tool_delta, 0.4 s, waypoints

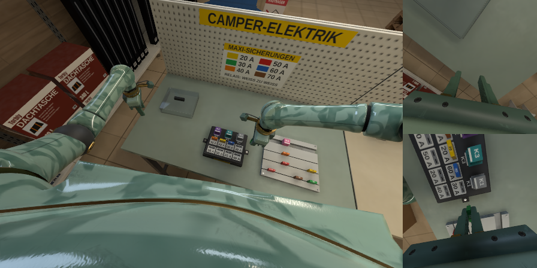R 233 588 276, -1 100 0, 30 0 95, 8. L -300 590 456, 0 100 0, 21 0 -98, 40. Base. Camera 686, 0 88 47, 100 0 0

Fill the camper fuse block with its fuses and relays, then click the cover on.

R547491519500500500492 L501500501500500499500 B500500500
